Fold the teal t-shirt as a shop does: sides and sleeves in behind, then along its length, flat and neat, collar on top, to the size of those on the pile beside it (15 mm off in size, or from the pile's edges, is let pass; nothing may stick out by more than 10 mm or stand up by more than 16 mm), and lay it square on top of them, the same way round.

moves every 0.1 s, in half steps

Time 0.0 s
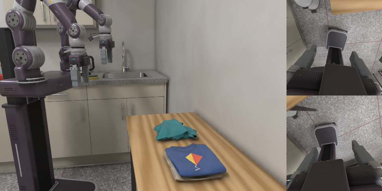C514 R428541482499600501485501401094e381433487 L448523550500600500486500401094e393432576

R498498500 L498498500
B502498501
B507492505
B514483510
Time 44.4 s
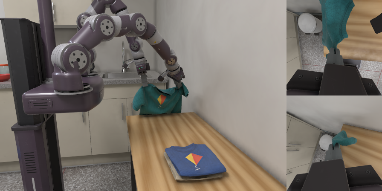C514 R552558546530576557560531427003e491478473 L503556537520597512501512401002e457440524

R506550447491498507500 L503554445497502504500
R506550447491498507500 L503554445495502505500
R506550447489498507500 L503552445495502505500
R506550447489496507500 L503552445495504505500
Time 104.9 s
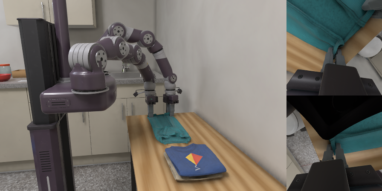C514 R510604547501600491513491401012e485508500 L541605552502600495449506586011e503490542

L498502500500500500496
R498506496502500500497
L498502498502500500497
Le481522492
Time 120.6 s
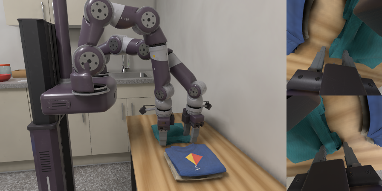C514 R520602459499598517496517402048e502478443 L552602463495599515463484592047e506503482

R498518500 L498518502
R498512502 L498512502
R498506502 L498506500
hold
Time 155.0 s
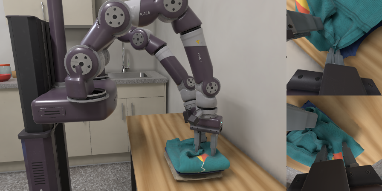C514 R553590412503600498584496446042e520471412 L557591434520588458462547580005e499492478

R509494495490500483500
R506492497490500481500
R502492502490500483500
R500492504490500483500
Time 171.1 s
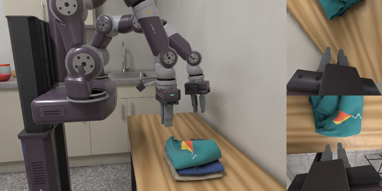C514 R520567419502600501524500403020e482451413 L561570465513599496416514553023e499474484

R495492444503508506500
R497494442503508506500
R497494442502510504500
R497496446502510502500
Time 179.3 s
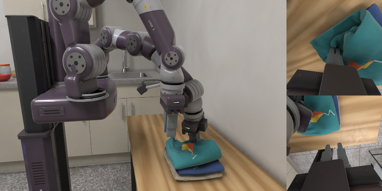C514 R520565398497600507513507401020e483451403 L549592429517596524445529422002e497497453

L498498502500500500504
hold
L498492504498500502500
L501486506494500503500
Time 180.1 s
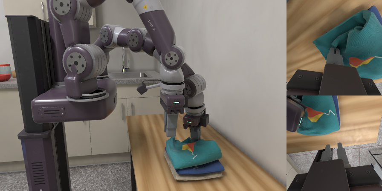C514 R520565398497600507513507401020e483451403 L550589430513597519444523420002e498494455

hold
hold
L498498502
hold
hold
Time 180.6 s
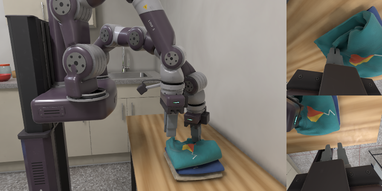C514 R520565398497600507513507401020e483451403 L551588430512598517443521420002e499492456

L500498504498498500500
L503496508494498499500
L505496511490496499500
L506496513488496501500
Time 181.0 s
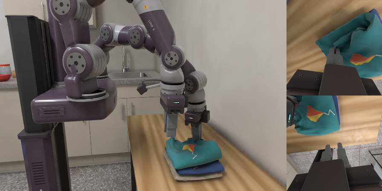C514 R520565398497600507513507401020e483451403 L552587432512599513445517418002e499491458

L506496513488496501500
L506494513488496499500
L506496515488494499500
L506498515488494499500
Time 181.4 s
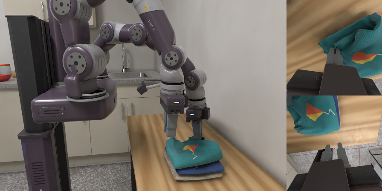C514 R520565398497600507513507401020e483451403 L553587435511599505448510415002e500488462

L506498513488494499500
L506500513488496499500
L506500513488494499500
L503502512488494499500
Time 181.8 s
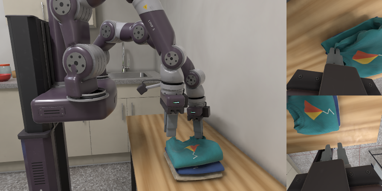C514 R520565398497600507513507401020e483451403 L555587437512599496452502413002e501486466

L503500510490496499500
L501500508494498501500
hold
hold
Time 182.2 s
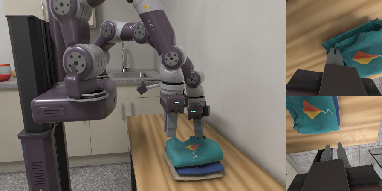C514 R520565398497600507513507401020e483451403 L555588438511599493453499412002e502486468

hold
hold
R502498502500494500521
R510498503500488498500
R518500502500480498500
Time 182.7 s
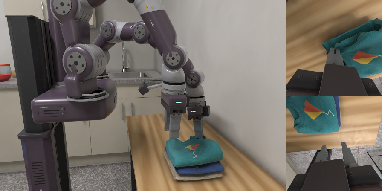C514 R522565398498600507519507402041e483452403 L555588438511599493453499412002e502486468

R523500503498474498500
R529502503498468498500 L500500500
R531502504500464498500
R531504504500464498500
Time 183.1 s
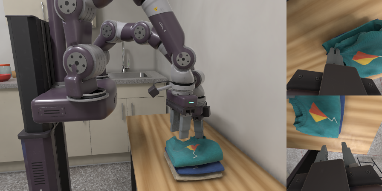C514 R528566399497600506542507409041e488454403 L556588438511599493453499412002e502486468

R531504504500464496500 L500498502
R531504504500462496500
R531504504498462496500
R529506505498464496500
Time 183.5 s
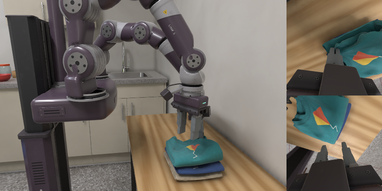C514 R535568399497600504565505424041e493456403 L556588438511599493453499412002e502486468

R529506505500464496500 L500498500
R529506505500464496500 L500500500
R527506505498464498500
R525508507498464498500 L500498502
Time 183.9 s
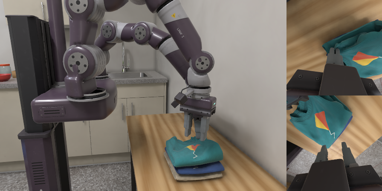C514 R541570400498600503583503444041e497459404 L556588438511599493453499412002e503487468

R527508507500462498500 L500498502
R527508509500462498500
R525508509498464498500 L500500502
R524510511498464496500
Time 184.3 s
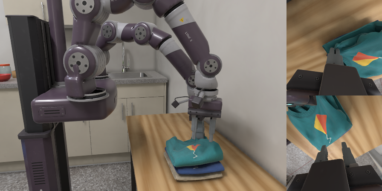C514 R547572402498600502595502468041e502462405 L557589438511599493453499412002e503487468

R524510511498464496500
R522512511498464498500 L498500500
R522512511498464498500 L500500500
R520512512500466498500
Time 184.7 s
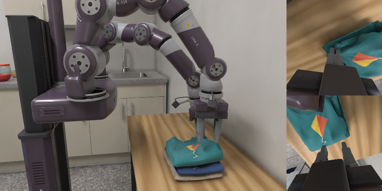C514 R552575404499600500600501494041e506465406 L557589438511599493453499412002e503488468

R518510512500470498500 L498500502
R513506510500478498500 L498500502
R507504507500484498500
hold
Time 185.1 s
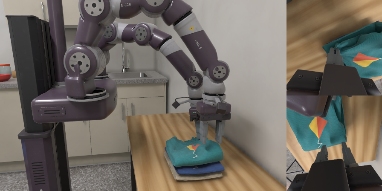C514 R555577405500600500600500510041e508468407 L557589438511599493453499412002e503488468

hold
hold
Re516492502
hold
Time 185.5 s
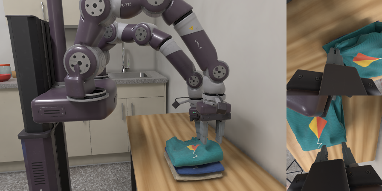C514 R555577405500600500600500509041e509467407 L557589438511599493453499412002e503488468

hold
R498502502
R498506500e512502501 Le500504500
R498512500
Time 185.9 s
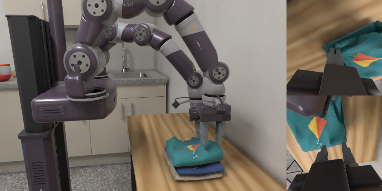C514 R555578405500600500600500509041e510467407 L557589438511599493453499412002e503488468

R498516498
R498518496
R498520496
R499520494
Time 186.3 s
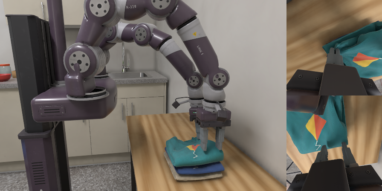C514 R555582404500600500600500509041e512470406 L557589438511599493453499412002e503488468

R499520494
R499518492
R499518490
R499518488
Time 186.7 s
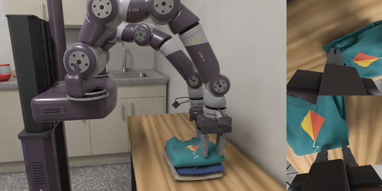C514 R555587402500600500600500509041e514473405 L557589438511599493453499412002e503488468

R499518488
R499518492
R499516494
R500512496
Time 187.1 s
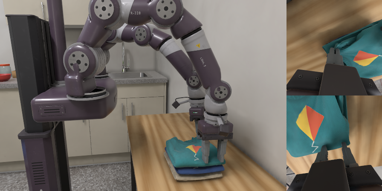C514 R556591400500600500600500509041e516476404 L557589438511599493453499412002e503488468

R500508498
hold
R498498500
hold
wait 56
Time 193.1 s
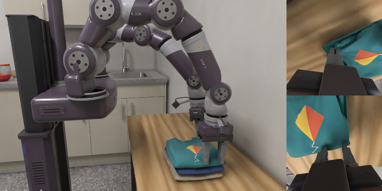C514 R556591400500600500600500509041e516477403 L557589438511599493453499412002e503488468

R498504500
R498508498
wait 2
R496502502
hold
